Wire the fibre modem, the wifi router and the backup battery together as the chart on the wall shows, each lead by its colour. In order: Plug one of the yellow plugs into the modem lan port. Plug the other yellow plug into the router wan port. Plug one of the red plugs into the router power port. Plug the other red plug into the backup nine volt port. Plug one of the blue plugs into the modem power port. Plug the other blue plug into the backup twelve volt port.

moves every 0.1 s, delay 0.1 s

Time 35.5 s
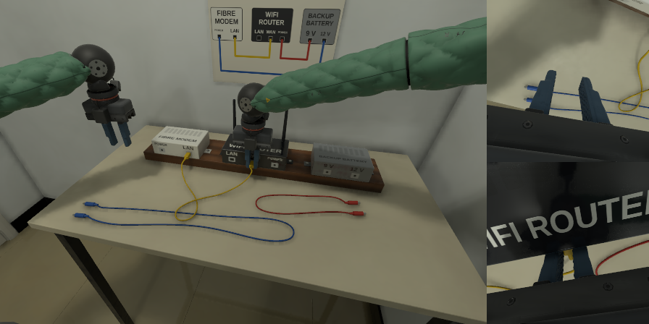C535 R507614402500600498597500477013e601513331 L411591399500600500599500486032e322553313

hold
hold
hold
hold
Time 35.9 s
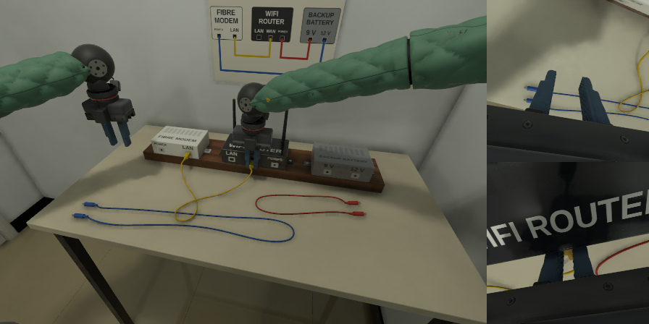C535 R506614401500600499597500477013e601512330 L411591398500600500599500486032e321553312

R501498499502500500500
R500498498
hold
hold
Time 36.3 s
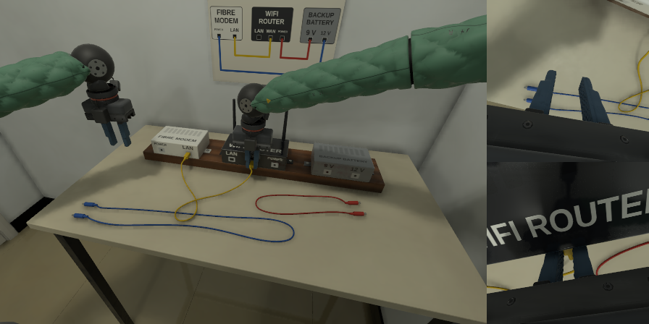C535 R506614401500600500597500477013e601512330 L411591398500600500599500486032e321553311

R500497498500500500519
hold
hold
R501498499
hold
